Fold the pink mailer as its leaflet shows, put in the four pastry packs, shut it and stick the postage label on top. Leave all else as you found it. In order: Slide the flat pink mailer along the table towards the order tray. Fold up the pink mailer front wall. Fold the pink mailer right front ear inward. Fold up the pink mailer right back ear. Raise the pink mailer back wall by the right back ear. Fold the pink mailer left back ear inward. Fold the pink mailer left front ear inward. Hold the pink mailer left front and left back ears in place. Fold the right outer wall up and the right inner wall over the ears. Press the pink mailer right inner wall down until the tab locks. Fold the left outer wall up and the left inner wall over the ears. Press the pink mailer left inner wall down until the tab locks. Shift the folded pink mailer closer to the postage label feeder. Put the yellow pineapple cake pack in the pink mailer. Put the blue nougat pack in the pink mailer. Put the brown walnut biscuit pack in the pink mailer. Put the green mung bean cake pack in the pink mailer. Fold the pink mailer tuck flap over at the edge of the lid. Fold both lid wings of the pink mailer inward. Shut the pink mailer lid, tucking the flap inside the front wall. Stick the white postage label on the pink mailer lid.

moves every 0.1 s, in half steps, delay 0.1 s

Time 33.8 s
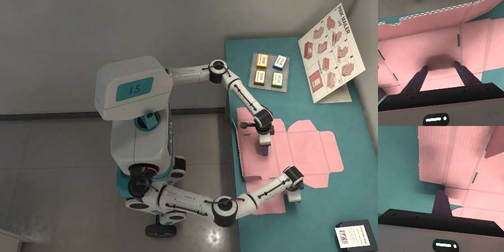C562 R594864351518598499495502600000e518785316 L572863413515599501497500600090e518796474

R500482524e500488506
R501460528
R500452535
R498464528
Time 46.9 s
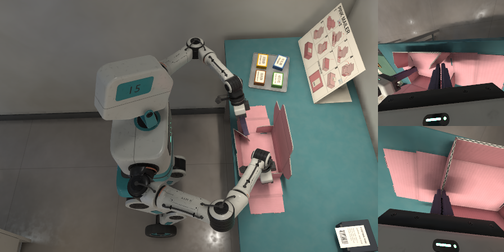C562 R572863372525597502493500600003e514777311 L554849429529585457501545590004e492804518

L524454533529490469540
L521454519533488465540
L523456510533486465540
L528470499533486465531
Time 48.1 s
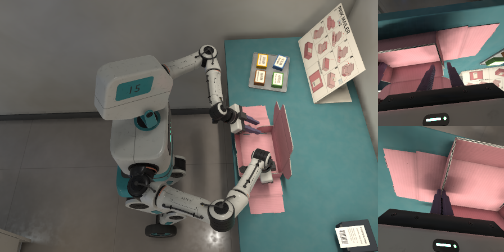C562 R572863372525597502493500600003e514777311 L565852430573568504494500600018e506803501

hold
hold
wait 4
L506504500
L507504501
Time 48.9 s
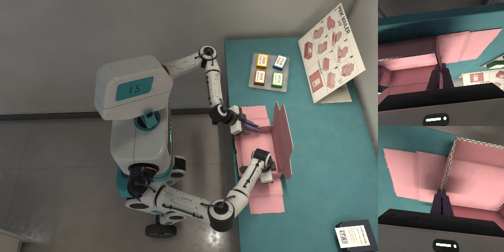C562 R572863372525597502493500600003e514777311 L565853430573568504494500600009e506804502

L506504500
hold
hold
L503504500500500500497
hold
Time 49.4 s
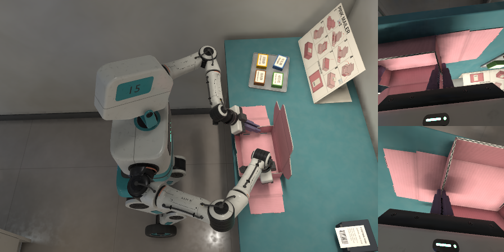C562 R572863372525597502493500600003e514777311 L566854430573568504494500600009e506804502

hold
hold
L503502500500500500497
hold
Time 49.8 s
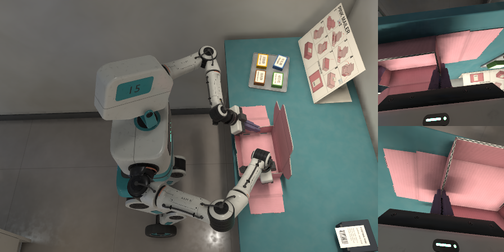C562 R572863372525597502493500600003e514777311 L566854430573568504494500600003e506804502

L504504498
L508512500500500500506
L513520501
L517528502
L521536503
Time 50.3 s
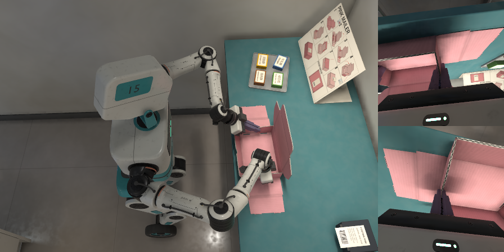C562 R572863372526597502493500600003e515778311 L566854430573568503495501600002e506805502

L523544502
L516542501
L514542499
L514542499
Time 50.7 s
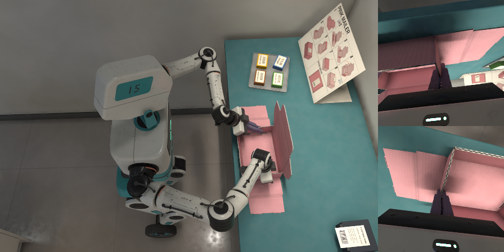C562 R572863372526597502493500600003e515778311 L569858430574567504495500600003e506807501

L510536501
hold
hold
L506504500500500500500
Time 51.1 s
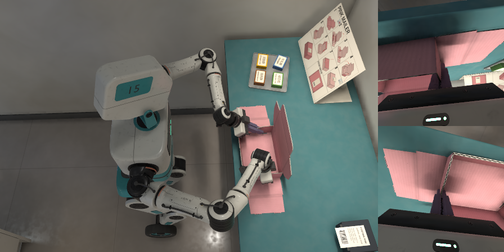C562 R572863372526597502493500600003e515778311 L570860430574567504495500600003e506808501

hold
hold
hold
L503504500
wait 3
L503504500500500500510
L503504500500500500506
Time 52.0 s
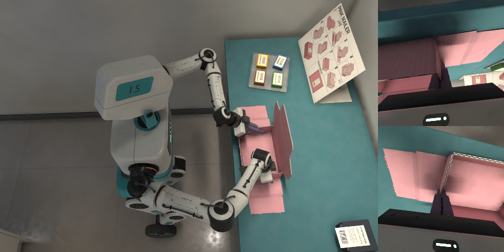C562 R572863372526597502493500600003e514777311 L570860430574567504495500600003e506808501

hold
hold
hold
hold
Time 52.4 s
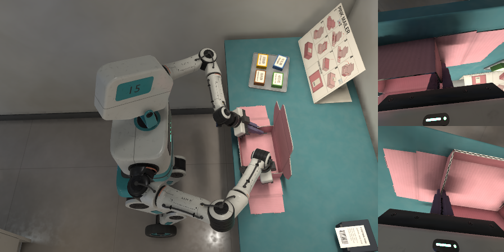C562 R572863372526597502493500600003e514777311 L570860430574567504495500600007e506808501

hold
L499498499500500503500
L489492498
L483480498
L480470498
L487476499
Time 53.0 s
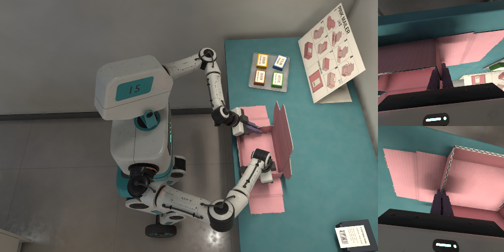C562 R572863372526597502493500600003e514777311 L567856430573568504495500600007e506806502

hold
hold
hold
hold
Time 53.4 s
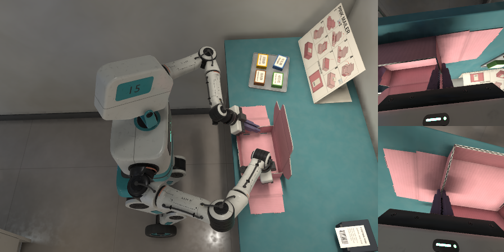C562 R572863372526597502493500600003e514777311 L565854430573568504495500600007e506805502

hold
L504504498
hold
hold
L501504499500500500497
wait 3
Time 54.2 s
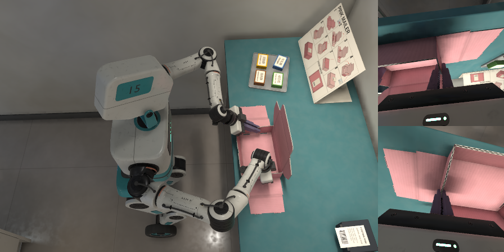C562 R572863372526597502493500600003e514777311 L565854430573568504495500600007e506806502

hold
hold
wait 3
L508508500
L511516500
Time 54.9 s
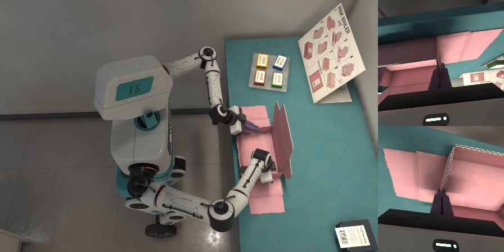C562 R572863372526597502493500600003e514777311 L565854430573568504495500600003e506806502

L516524501
L520532502
L521538501
L517538499500498503500
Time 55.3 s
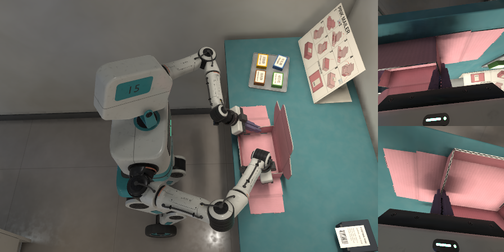C562 R572863372526597502493500600003e515778311 L568856430574567503495500600003e505807502

L514540499
L515540498
L513536498
L508528500
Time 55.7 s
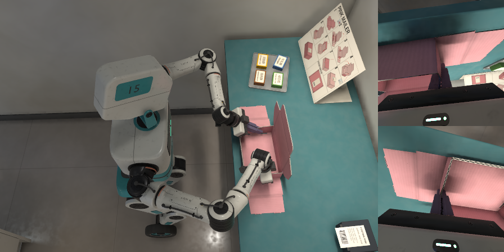C562 R573863372526597502493500600003e515778311 L570860430573568504495500600003e505809501

Le501500499
hold
hold
L506504500
